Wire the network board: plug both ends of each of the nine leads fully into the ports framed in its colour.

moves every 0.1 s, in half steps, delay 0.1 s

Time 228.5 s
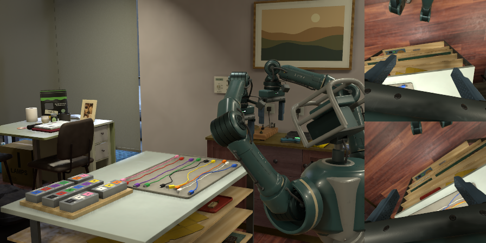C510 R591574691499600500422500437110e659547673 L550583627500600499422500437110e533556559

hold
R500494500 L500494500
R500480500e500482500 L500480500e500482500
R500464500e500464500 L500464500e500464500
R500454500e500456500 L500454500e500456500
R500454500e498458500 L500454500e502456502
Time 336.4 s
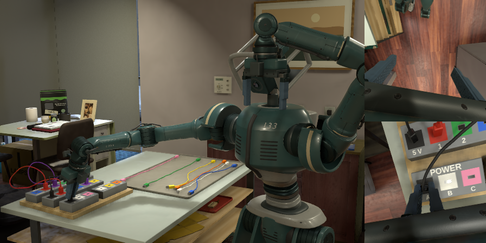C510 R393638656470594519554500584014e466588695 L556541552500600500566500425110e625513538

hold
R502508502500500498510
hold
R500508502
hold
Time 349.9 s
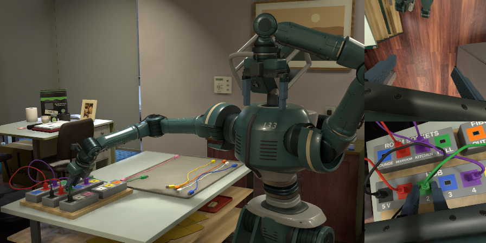C510 R386636688451581532553499585024e474581714 L556541552501600500566500425110e625513538

R535414515488474477500
R542416526488472475500
R548426539491472473500
R553438551493474473500
R556452562493474473500
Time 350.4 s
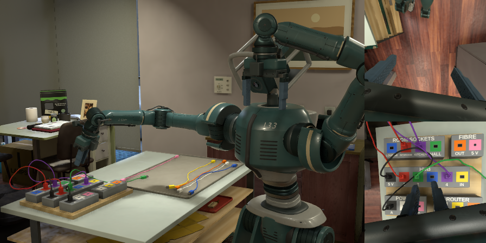C510 R396614694464592513533500594024e481574723 L556541552501600500566500425110e625513538

R560466568493472473500
R561478572495472473500
R561490576499474472500
R561500578501472472500e522500520
R559508578501472472500
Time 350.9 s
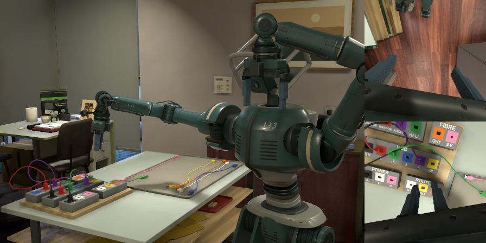C510 R413605712486599501508500600024e490571731 L556541552500600500566500425110e625513538

R559514578501474472500
R557522578503474472500
R555528578505472472500
R553536575507472473500
R551542571507472473500e513500509
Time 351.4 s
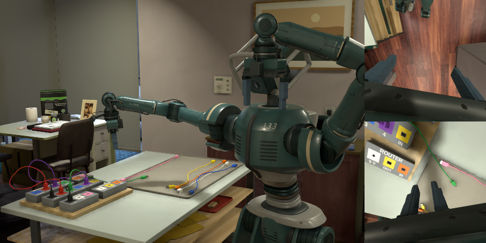C510 R429610733512599502482500598024e496569736 L556541552500600500566500425110e625513538

R550550569508472475500
R546558563510472475500
R543566558512474475500
R536566548512476477500
R527564535510478481500
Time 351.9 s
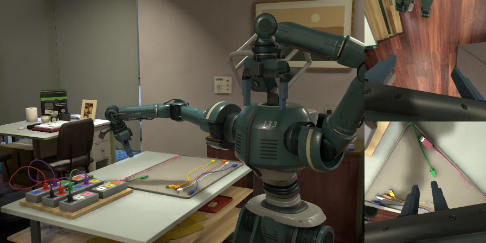C510 R443624751533593516457500590024e499569737 L556541552500600500566500425110e625512537

R516556522508482485500
R509544511507486489500
R504528502505492494500
R502512500
R500502500
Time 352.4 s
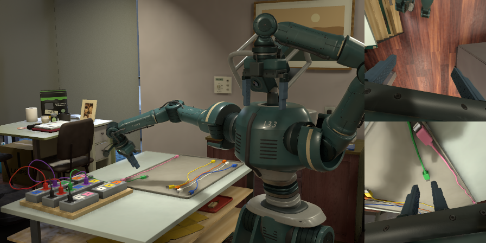C510 R447638757542586528444500583024e496569735 L556541552500600500566500425110e625512537

R500498500500500500500
hold
R504506504504500496500
R511514511509498487500
R517522516514498481500
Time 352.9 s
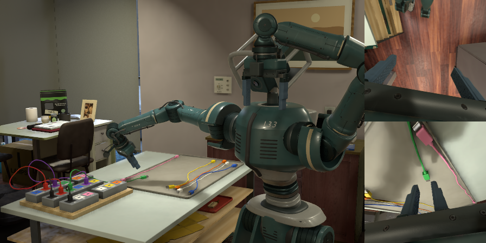C510 R448639757543585529444500583024e495569735 L556541552500600500566500425110e625512537

R518528520516498477500
R518532518516498475500
R517536514516498475500
R513534511516498479500
R509528509514498483500
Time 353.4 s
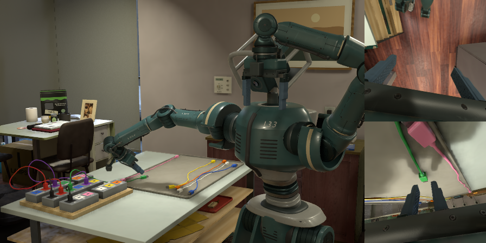C510 R452647761559569541442500582024e486575728 L556541552500600500566500425110e625512537

R506522505509500489500
R504518502
R502512502
R500506502
hold
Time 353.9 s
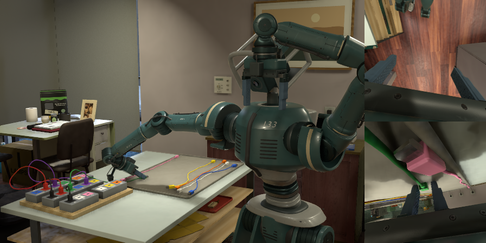C510 R454652763565561546442500582024e481580723 L556541552500600500566500425110e625512537

hold
R498504498
R496504498498498502500
hold
hold
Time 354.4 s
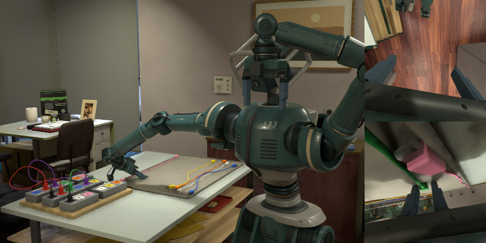C510 R454652763565560546442500581024e481580723 L556541552500600500566500425110e625512537

R498502500498500502476
hold
hold
hold
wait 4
Re506502505
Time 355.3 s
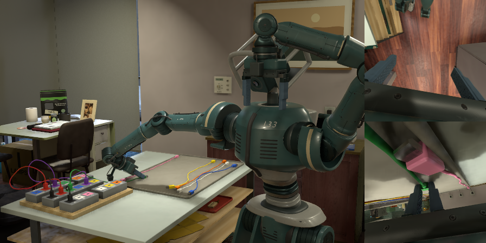C510 R454652763565561546442500581014e481580723 L556541552500600500566500425110e625512537

hold
hold
Re502500502
Re504500504
Re502500502
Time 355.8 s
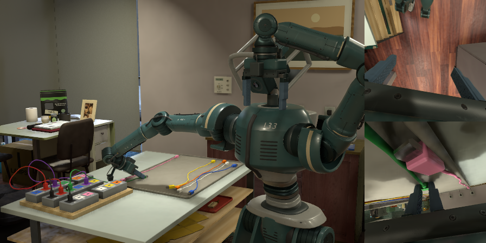C510 R454652763564561546442500581014e481580723 L556541552501600500566500425110e625513538

Re502500500
Re509508507 Le500498500
hold
hold
Re507508507 Le500498500
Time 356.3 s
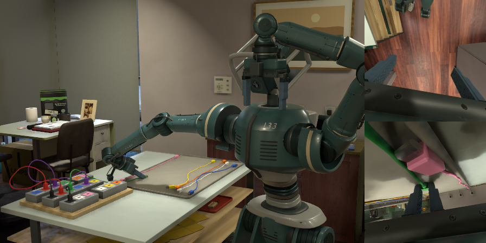C510 R454652763564561546442500581014e482581724 L556541552501600500566500425110e625513538

hold
hold
Re508510505
hold
R500502500e508510505
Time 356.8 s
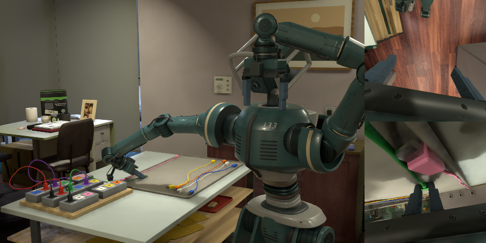C510 R454652763564561546442500581014e483583725 L556541552500600500566500425110e625513538

Re508512505
hold
R495484491498502504500e505486507
R486458481493508509500
R477436472490514515500
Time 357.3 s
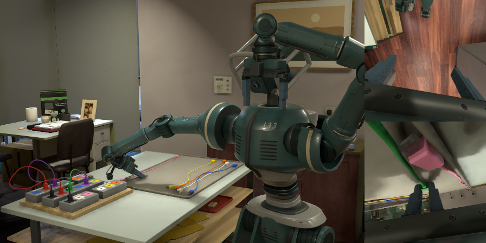C510 R453650762564563544443500582014e485584726 L556541552501600500566500425110e625513538

R469432465488520521500
R463432466486524525500
R459436468483524527500
R455440467487522527500
R451442467489522527500
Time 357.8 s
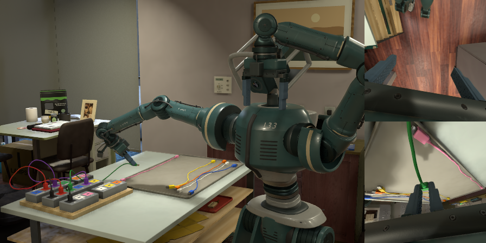C510 R443632753555580524460500592014e481563722 L556541552501600500566500425110e625513538

R447444469489522527500
R443448468492522525500
R441454468492522525500
R439458468493522527500
R437460468495522530500
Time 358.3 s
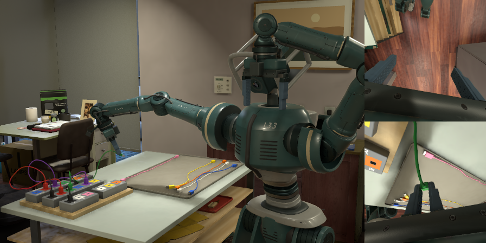C510 R428617744536593507480500598014e480558720 L556541552501600500566500425110e625513538

R433462467495522530500
R431468467497522530500
R429472465499522528500
R429474465499522528500
R427478465501522530500
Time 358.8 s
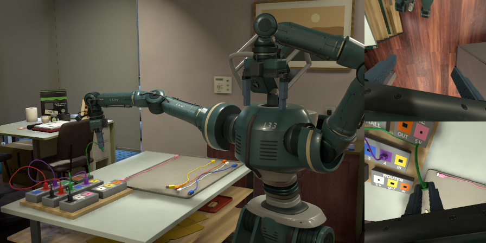C510 R409608735510600500501500600014e476555713 L556541552500600500566500425110e625513538

R427486465501522530500
R427492463503522528500
R427502461505522529500
R428510459505522529500
R431522461505522529500
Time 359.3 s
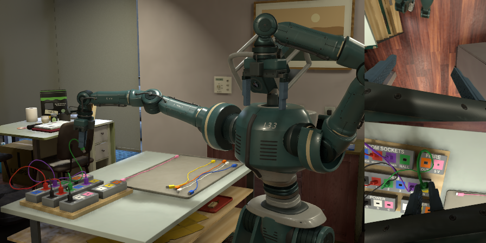C510 R389606725483598505522499597014e472554706 L556541552500600500566500425110e625513538

R437538462507522529500
R447552467511522529500
R459562472511522527500
R472572479511522527500
R481578486513522527500e493504487
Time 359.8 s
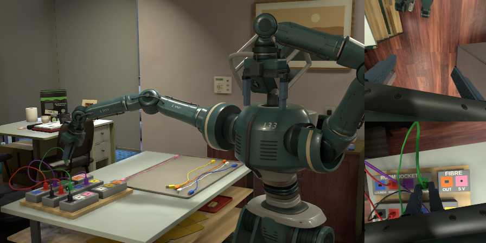C510 R374618716461590519543499590014e469554701 L556541552500600500566500425110e625513538

R491570493510518521500e490508481
R496554496507512515500e488508477
R500532498505508509500
hold
R500500500
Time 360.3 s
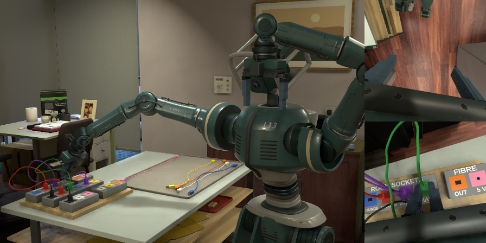C510 R372633715451582532554500584014e467555696 L556541552500600500566500425110e625513538

hold
hold
R500506500500502500500
R500514498500506500500
R498518498
R498516498
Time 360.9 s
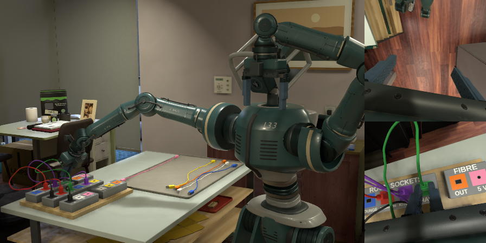C510 R372634715452582533556500583014e466556695 L556541552500600500566500425110e625513538

R500516500
R502520502
R502528502498500498500
R500538502496502496500
R502542504497502494500
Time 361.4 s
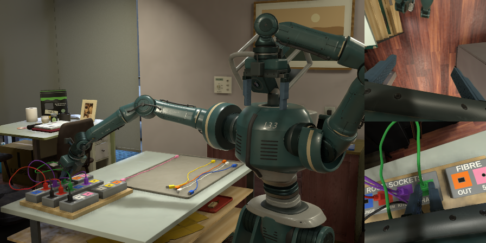C510 R372637714451581533556500583014e465559694 L557541552500600500566500425110e625513538

R502542504
hold
hold
hold
hold
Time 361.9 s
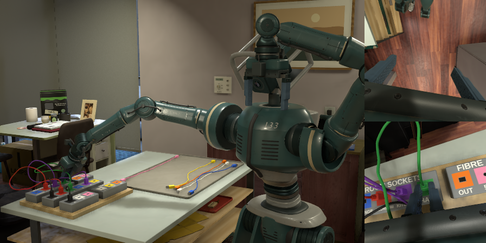C510 R372638714451581533556500583014e465560693 L557541551500600500566500425110e625513538

hold
hold
R502530502
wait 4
R502530502497502494510
hold
hold
hold
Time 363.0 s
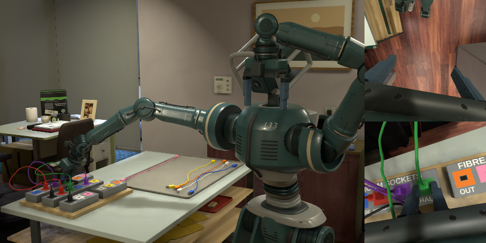C510 R372640714453582532556500583024e465561693 L557541552500600500566500425110e625513538

R504500502
R508476501498504496500
R514448499495512491500
R520428496491520487500
R524426500488528483500
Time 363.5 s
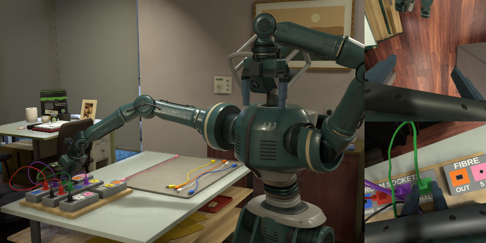C510 R374635714457584532560500580024e466557695 L556541552501600500566500425110e625513538

R528432505486530483500
R533436511484530482500
R541438516483530484500
R546446523483530486500
R549456531481530486500
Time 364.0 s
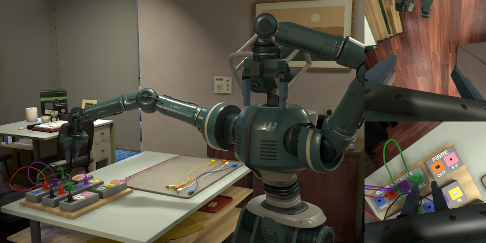C510 R382616716479594528579500561024e468551696 L556541552501600500566500425110e625513538

R555466537481530486500
R556474540481530488500
R558486544479530490500
R560494546479530490500
R560504546479530492500
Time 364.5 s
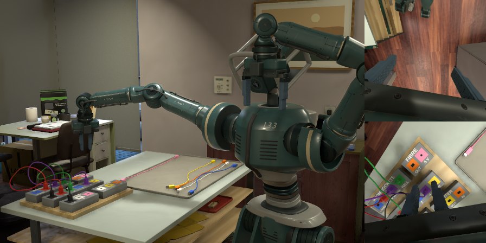C510 R397607726495599513593500537024e474548707 L556541552501600500566500425110e625513538

R558510548478530494500
R558518548478530494500
R554524545478530496500
R552530541478530498500
R550536541478530498500
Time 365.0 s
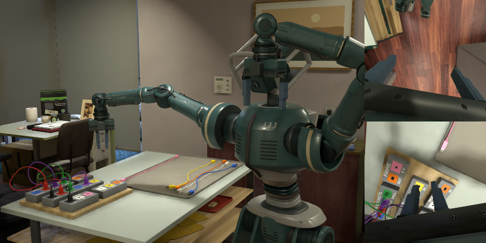C510 R413611738501600492600500509024e485551722 L556541552501600500566500425110e625513538

R548542541478530498500
R544548539478530500500
R541552536480530502500
R537558532480530504500
R532564527479528506500
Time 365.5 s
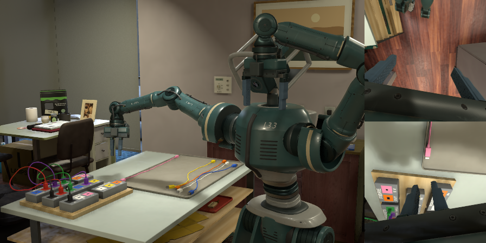C510 R426623748495596471598499480024e494554731 L556541552501600500566500425110e625513538

R524568520479528506500
R517566514481528506500
R511560509483526506500
R506548505487520505500
R502536500492514503500
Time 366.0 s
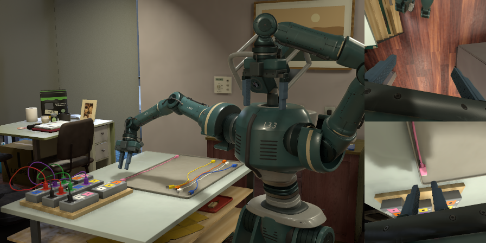C510 R432640753479587456590500456024e498561736 L556541552500600500566500425110e625513538

R500522500496508502500
R500510500
R500502500500500500500
hold
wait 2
Re513506507
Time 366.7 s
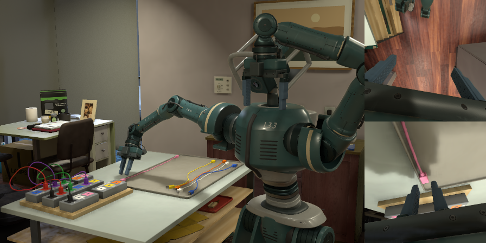C510 R432646753474585454586499450024e498564736 L556541552500600500566500425110e625513538

Re521514514
Re521518514
Re519518512
Re521520512
hold
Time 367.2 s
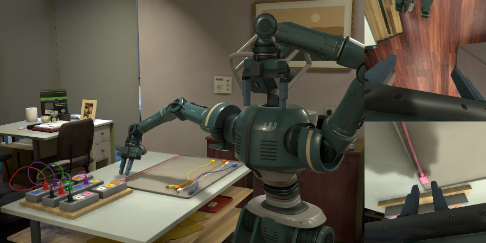C510 R432646753474585454586499450024e502568739 L556541552501600500566500425110e625513538

Re513520509
R500500500500500500500e519524510
R500500500e517524510
Re515526508 Le500500502
Re514528505
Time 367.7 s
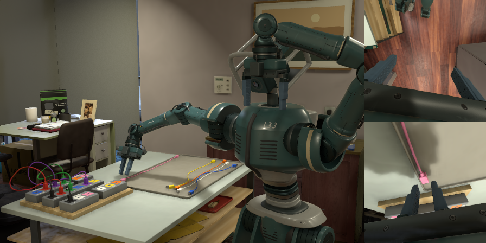C510 R432646753474585454586499450024e506573741 L556541552500600500566500425110e625513538

Re514528503
Re510528503
Re510524501
hold
hold
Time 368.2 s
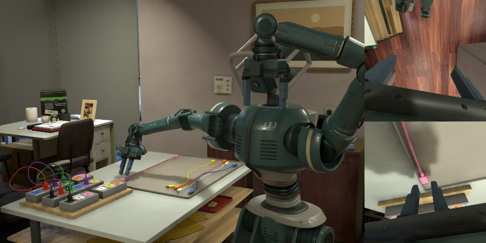C510 R432646753474585454586499449024e510581742 L556541552501600500566500425110e625513538

hold
L500502500
Re502506502 L500508500e498510498
R500498500e506512503 L500516500e498520498
Re508516503 L500524500e500526500
Re508518503 L500530500e500530500
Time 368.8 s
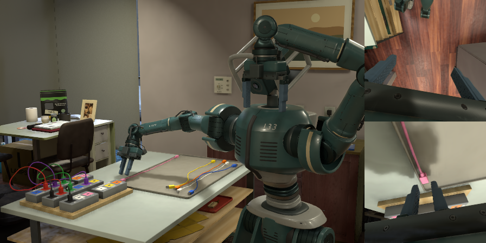C510 R432646753474585454586499450024e510582742 L556543552501600500566500425110e625515538

R500500500e506522503 L500534500e500534500
Re506522503 L500536500e500538500
Re506522503 L500534500e500536500
Re504522502 L500530500e500532500
R500502500e504518502 L500524500e500524500
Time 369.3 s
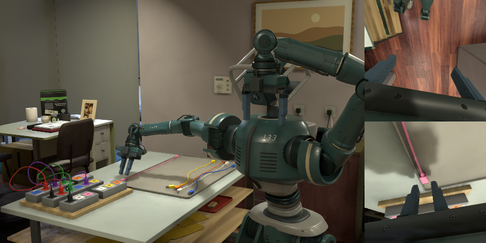C510 R432645753474585454586499450024e512588743 L556552552500600500566500425110e625524538

Re502512500 L500518500e500516500
Le500508500
hold
hold
R498502500489498507500
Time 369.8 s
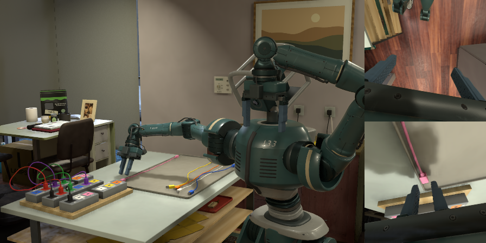C510 R432646753474585454586499450024e512591743 L556556552500600500566500425110e625528538

R496504498477498514500
R496506498470498517500
R498508496470496519500
R498508496472496515500
R498508498479496512500
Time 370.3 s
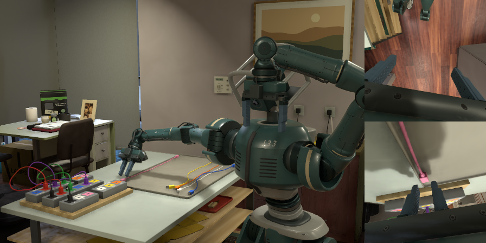C510 R431647752465570438587500452024e510597742 L556556552500600500566500425110e625528538

R498510498487498507500
R498514496
R498510498
hold
hold
